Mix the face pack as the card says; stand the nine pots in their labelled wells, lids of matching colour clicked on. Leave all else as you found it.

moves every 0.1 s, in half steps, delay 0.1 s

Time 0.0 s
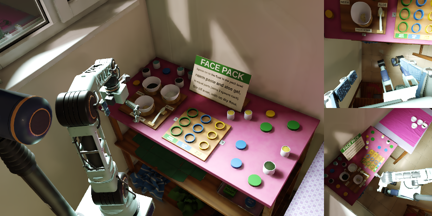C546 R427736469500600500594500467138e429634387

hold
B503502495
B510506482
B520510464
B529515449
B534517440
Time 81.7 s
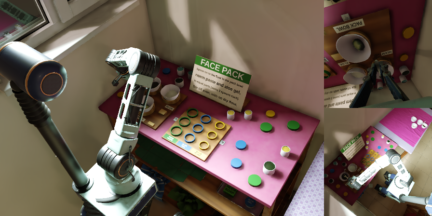C546 R437763546524592531421500561012e465660459

hold
hold
hold
hold
hold
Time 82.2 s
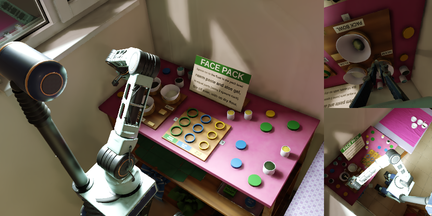C546 R437763546524592531421500561012e465660459

hold
hold
hold
hold
R495496478498500502500
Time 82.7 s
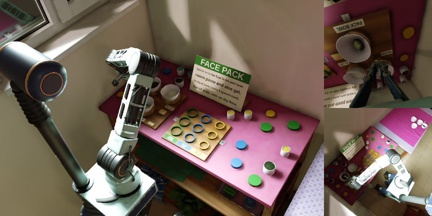C546 R437763546524592531421500561012e465660459

R488494453495500505500
R481490430493500505500
R479488414489500507500
R475486404487500508500e507468445
R478488406487500510500e509474446
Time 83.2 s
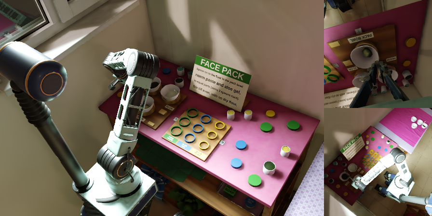C546 R434761532520594526421500561012e465654450

R482488422483502512500e515486458
R486488437478502515500e527502476
R493490465474500517500
R503490490473500522500
R507492505471500524500
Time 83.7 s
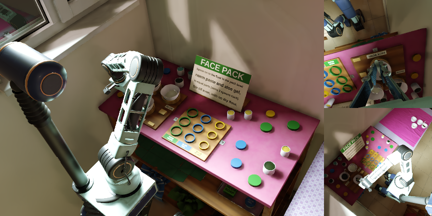C546 R429757513509599511421500561012e471651441

R509494511471500522500
R510496513472500520500
R512496515472500520500
R512498517473500522500
R512504519473500522500
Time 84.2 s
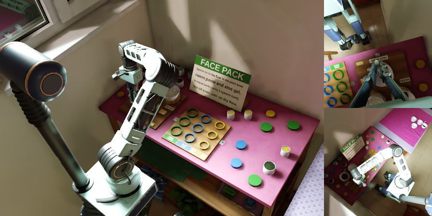C546 R432755516488598484421500561012e481666452

R514510518473500522500
R514514518472500520500
R512516517476500517500
R510514515480500515500
R507510509489500509500
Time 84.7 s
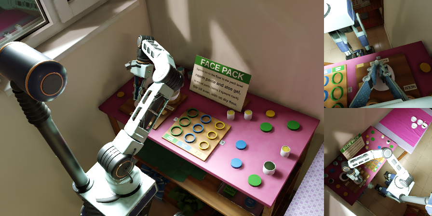C546 R436758521469586460421500561012e484683466

hold
hold
R500498500
hold
hold
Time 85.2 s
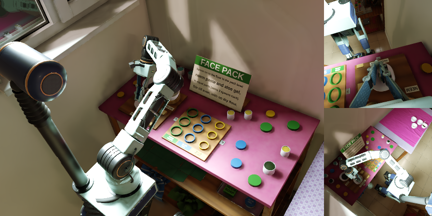C546 R437759522466583456421500561012e484688469

hold
hold
hold
hold
hold
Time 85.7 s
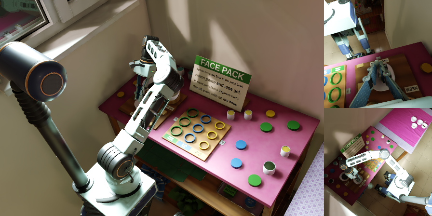C546 R437759522466583456421500561012e484688469

hold
hold
hold
hold
hold
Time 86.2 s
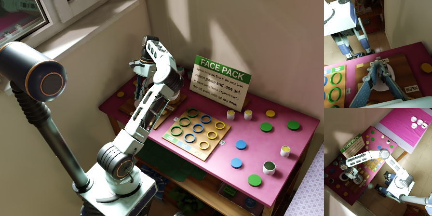C546 R437759522466583456421500561012e484688469

hold
hold
hold
hold
hold
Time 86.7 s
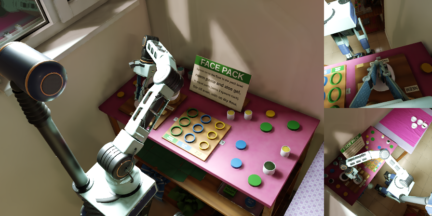C546 R437759522466583456421500561012e484688469

hold
hold
R486506502507500493500
R474510501513500490500
R482504488504500498500
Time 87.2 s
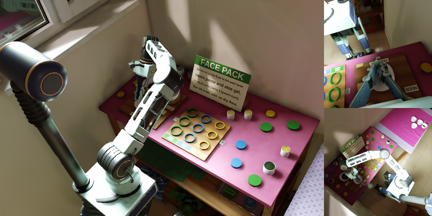C546 R436759522466583456421500561012e483687468

R503496475491502507500
R522498471
R533502478500500500500e527498474
R528502494509498493500
R514506512513500488500
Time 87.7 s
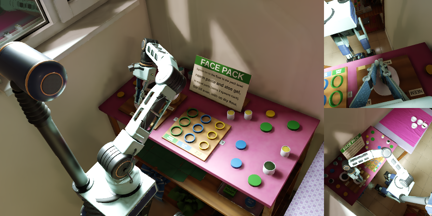C546 R437760517467584457421500561012e487685464

R491504521509500493500
R475500521
R471496508491500507500
R477494491483500512500
R499496478484500514500
